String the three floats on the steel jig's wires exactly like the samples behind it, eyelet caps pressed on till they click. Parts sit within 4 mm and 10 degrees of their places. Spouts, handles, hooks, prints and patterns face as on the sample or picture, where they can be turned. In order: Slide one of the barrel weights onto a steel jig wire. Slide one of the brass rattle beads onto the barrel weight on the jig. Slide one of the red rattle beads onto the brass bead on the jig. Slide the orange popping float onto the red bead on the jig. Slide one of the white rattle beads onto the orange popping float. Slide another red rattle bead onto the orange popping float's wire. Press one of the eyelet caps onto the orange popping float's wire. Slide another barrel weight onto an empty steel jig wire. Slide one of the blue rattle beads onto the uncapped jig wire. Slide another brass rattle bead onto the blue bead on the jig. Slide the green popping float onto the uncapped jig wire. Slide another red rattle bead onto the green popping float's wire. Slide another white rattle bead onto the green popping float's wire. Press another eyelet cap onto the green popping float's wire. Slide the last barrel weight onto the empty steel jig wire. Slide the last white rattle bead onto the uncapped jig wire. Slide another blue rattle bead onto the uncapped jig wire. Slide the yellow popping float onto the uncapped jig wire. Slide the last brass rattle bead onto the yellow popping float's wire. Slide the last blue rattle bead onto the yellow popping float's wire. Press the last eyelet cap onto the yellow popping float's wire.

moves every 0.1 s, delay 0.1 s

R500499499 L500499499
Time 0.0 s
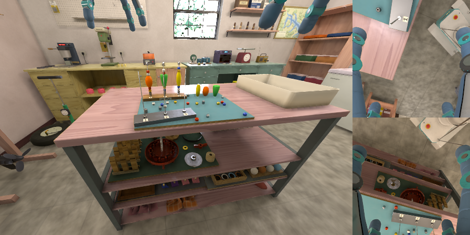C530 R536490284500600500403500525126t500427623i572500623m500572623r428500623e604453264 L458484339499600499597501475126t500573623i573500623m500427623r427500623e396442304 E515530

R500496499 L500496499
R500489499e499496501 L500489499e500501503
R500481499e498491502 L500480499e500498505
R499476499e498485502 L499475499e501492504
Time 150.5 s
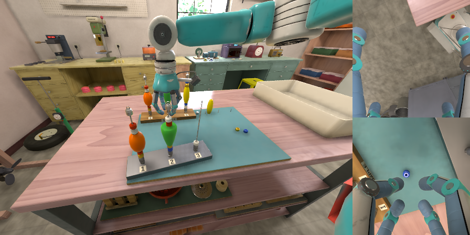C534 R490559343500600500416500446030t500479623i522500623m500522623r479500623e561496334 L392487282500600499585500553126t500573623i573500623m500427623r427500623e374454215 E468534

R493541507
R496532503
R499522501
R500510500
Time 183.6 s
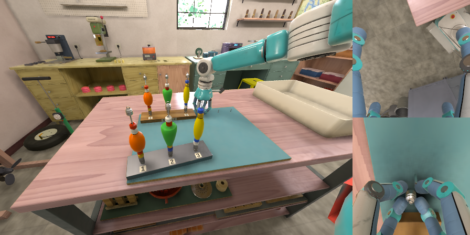C534 R531580382500600501441501419017t500485623i515500623m500516624r484500624e576500331 L392487282500600499585500553126t500573623i573500623m500427623r427500623e374454215 E468534

hold
R499500499t500504500i496500500m500495500r505500500
R498501499t500505500i495500500m500494500r506500500
R498500499t500505500i495500500
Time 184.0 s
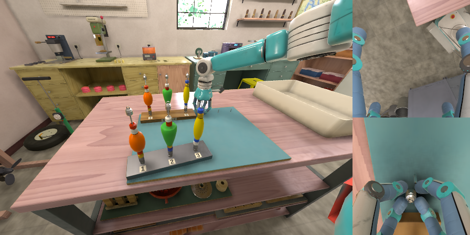C534 R530580381500600501441501419016t500485623i515500623m500515624r484500624e576500331 L392487282500600499585501553126t500573623i573500623m500427623r427500623e374454215 E468534

Rt500505500i494500500m500496500r506500500
R500496499t500502499i498500499m500496498r503500498
R500492499i498500498
R500484499500501500500
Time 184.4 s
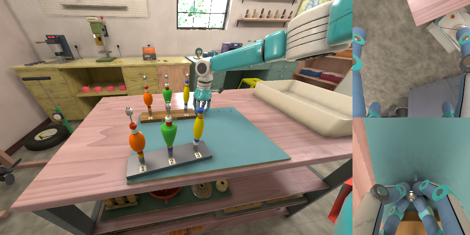C534 R530579381500600501441501419010t500488624i512500624m500512624r488500624e576500331 L392487282500600499585501553126t500573623i573500623m500427623r427500623e374454215 E468534

R500476498500503500500m500497498
R499465492500504500500
R498456486500505500500
R496453478499506500500e521474501
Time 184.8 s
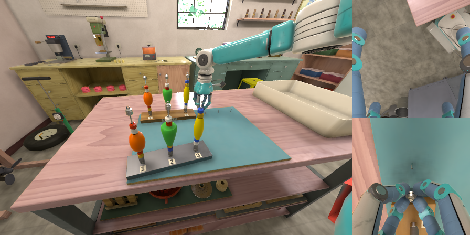C534 R529568379500600501437501422010t500488623i512500623m500512624r488500623e582493332 L392487282500600499585501553126t500573623i573500623m500427623r427500623e374454215 E468534

R493453471499507500500
R492456465500506500500
R491460462500506500500
R491464459499506500500
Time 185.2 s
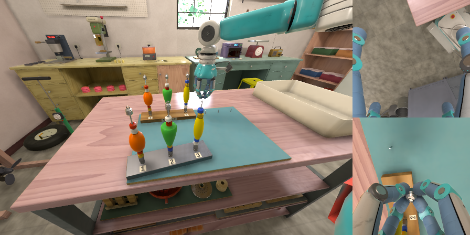C534 R526548366500600501430501428010t500488623i512500623m500512624r488500623e590483332 L392487282500600499585501553126t500573623i573500623m500427623r427500623e374454215 E468534

R490467456499506500500
R489469454500506501500
R489472453500506500500
R489474451499506500500
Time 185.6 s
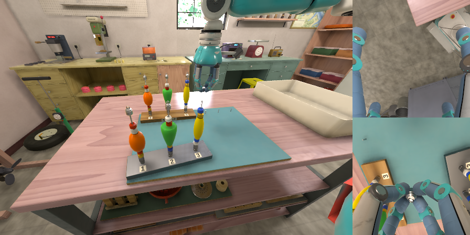C534 R522535347500600501424501435010t500488623i512500623m500512624r488500623e592478332 L392487282500600499585501553126t500573623i573500623m500427623r427500623e374454215 E468534

R489477451499506500500
R489483452500507500500
R490488456500506500500
R492495466499505500500
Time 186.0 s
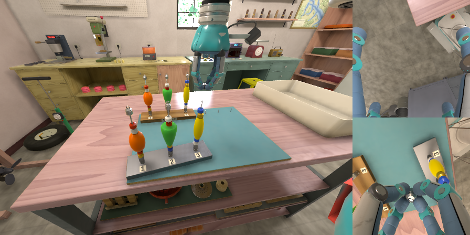C534 R517527329500600501419501442010t500488623i512500623m500512624r488500623e590477333 L392487282500600499585501553126t500573623i573500623m500427623r427500623e374454215 E468534

R495501478499504500500e491501503
R498503489
R500500496
hold
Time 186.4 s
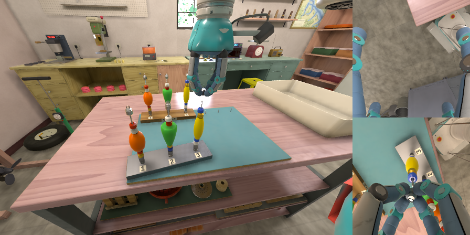C534 R515527318500600500416500446010t500488623i512500623m500512624r488500623e585477334 L392487282500600499585501553126t500573623i573500623m500427623r427500623e374454215 E468534

hold
R500504499
R501508499
R501509499
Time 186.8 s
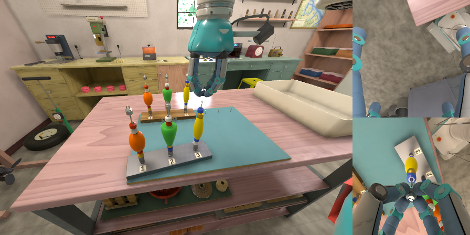C534 R515528318500600500416500446010t500488623i512500623m500512624r488500623e585477334 L392487282500600499585500553126t500573623i573500623m500427623r427500623e374454215 E468534

R501507500500501500500
R500505499500508500500
R500503499501515500500
R500502499501518500500
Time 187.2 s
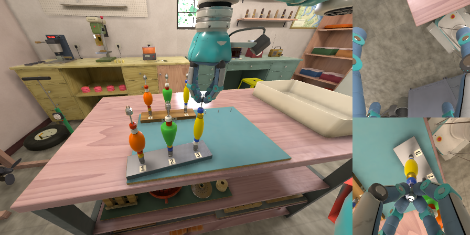C534 R515531318500600500412500453010t500488623i512500623m500512624r488500623e585480334 L392487282500600499585500553126t500573623i573500623m500427623r427500623e374454215 E468534

R500501499500519500500
R501500499500519501500
R501499499500518501500
R500499499500518500500
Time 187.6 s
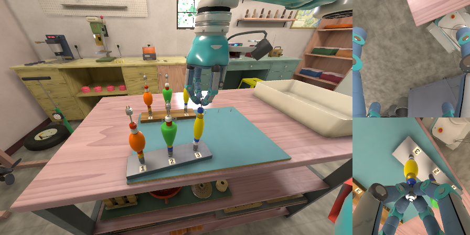C534 R515532318500600500403500476010t500488623i512500623m500512624r488500623e586481334 L392487282500600499585500553126t500573623i573500623m500427623r427500623e374454215 E468534

R500499499500519500500
R500498499500519500500
R500498499500517500500
R500499499500511500500
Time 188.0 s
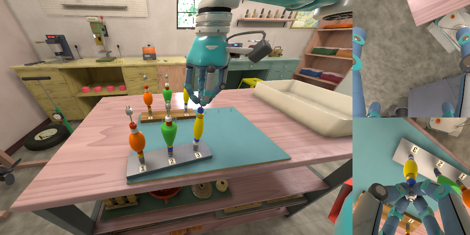C534 R515532318500600500400500504010t500488623i512500623m500512624r488500623e586481334 L392487282500600499585500553126t500573623i573500623m500427623r427500623e374454215 E468534

hold
hold
R501499499t500504498i495500498m500494497r506500498
R501501499t500512493i484500491m500483490r517500491
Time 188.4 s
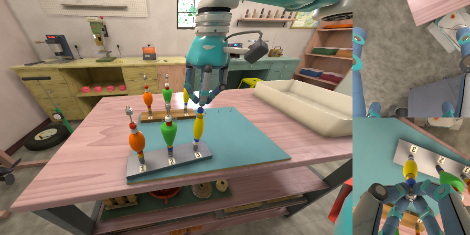C534 R515532318500600500401500514010t500488623i512500623m500512624r488500623e585482334 L392487282500600499585501553126t500573623i573500623m500427623r427500623e374454215 E468534

R501504499t500520486i473500481m500471479r528500480
R500506499t500525481i467500472m500465470r534500471
R500508499t500524482i468500473m500466471
R500511499t500523483i468500474r533500473
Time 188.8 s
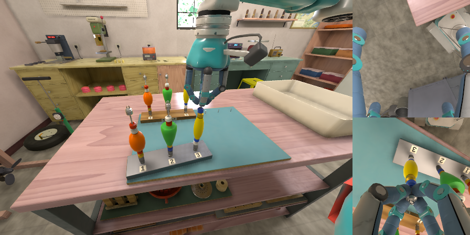C534 R515533318500600500401500514006t500490622i510500622m500510622r490500622e586482334 L392487282500600499585500553126t500573623i573500623m500427623r427500623e374454215 E468534

R500513499i468500474r533500473
R501514499
hold
hold
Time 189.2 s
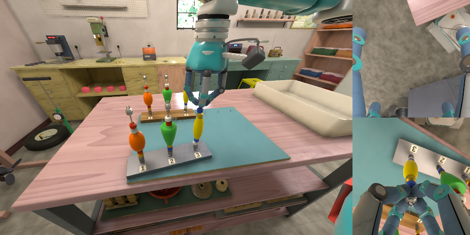C534 R515534319499600501401499514006t500490622i510500621m500510622r490500622e586483334 L392487282500600499585500553126t500573623i573500623m500427623r427500623e373454216 E468534

R500506499t500521485i471500477m500469476r531500476
R500500499t500515491i478500486m500476485r524500485
R500498499t500512494i483500491m500482490r518500490
R501495499t500509495i487500493m500485492r514500492
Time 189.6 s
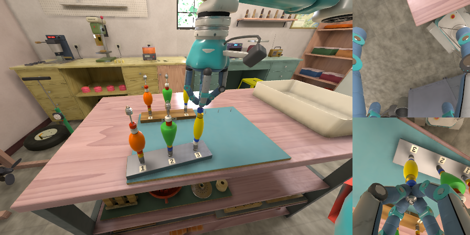C534 R515533318500600500401500514007t500490622i510500622m500510622r489500622e585482334 L392487282500600499585501553126t500573623i573500623m500427623r427500623e373454215 E468534

Rt500507497i489500495m500488494r512500494
R500497499t500506497i491500495m500489495r510500495
Rt500505498i492500496m500491496r508500496
Rt500504498i493500497m500492496r507500497
Rt500503499i495500498m500494498r505500498
Rt500501499i498500499m500498499r502500499
R501499499t500499500i501500500m500501500r500500499
R501499499t500498500i502500500m500502500r498500500
R501497499t500497500i503500500m500503500r497500500
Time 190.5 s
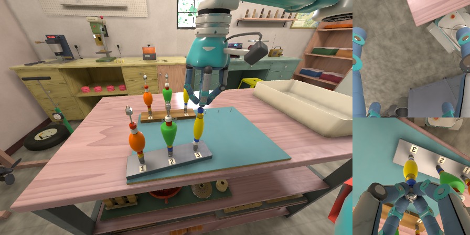C534 R515533318500600500401500514012t500487623i513500623m500513624r487500624e586482333 L392487282500600499585501553126t500573623i573500623m500427623r427500623e374454215 E468534

R500490499t500496500i504500500m500504500r496500500
R501482499t500489500i512500500m500512500r489500500
R506473499t500481500i519500500m500519500r481500500
R512467498t500480500i520500500m500520500r480500500
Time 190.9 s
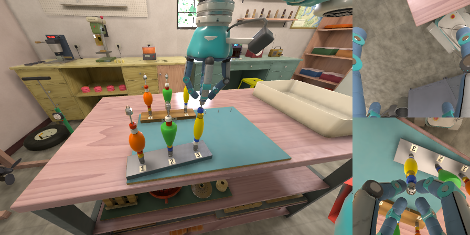C534 R516526318500600500401500514031t500477624i522500623m500522624r478500624e586478334 L392487282500600499585500553126t500573623i573500623m500427623r427500623e374454215 E468534

R520464497i515500500
R526463496
R529467496
R528475496
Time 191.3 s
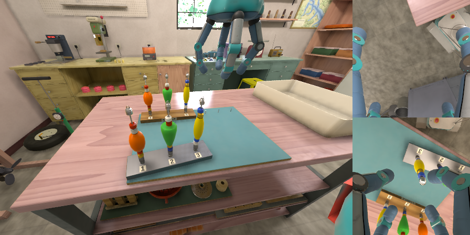C534 R524513317499600500401499514059t500463623i536500623m500535624r464500624e593470331 L392487282500600499585501553126t500573623i573500623m500427623r427500623e374454215 E468534

R522485497
R515494498
R508498498
hold
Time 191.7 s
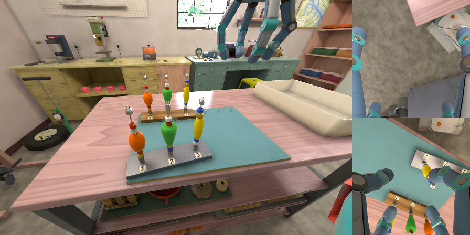C534 R533508316500600500401500514060t500463623i536500623m500536624r463500624e604463325 L392487282500600499585501553126t500573623i573500623m500427623r427500623e374454215 E468534

hold
R500499500
hold
hold
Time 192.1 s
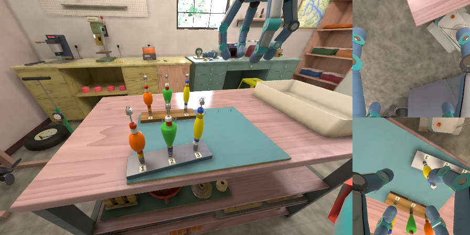C534 R533508316500600500401500514060t500463623i536500623m500536624r463500624e604463325 L392487282500600499585501553126t500573623i573500623m500427623r427500623e374454215 E468534

hold
hold
hold
hold
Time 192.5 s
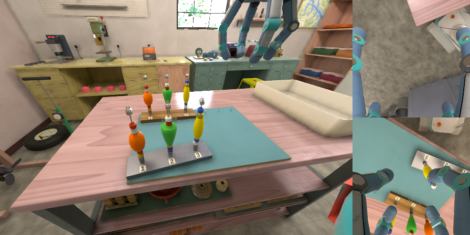C534 R533508316500600500401500514060t500463623i536500623m500536624r463500624e604463325 L392487282500600499585501553126t500573623i573500623m500427623r427500623e374454215 E468534

done
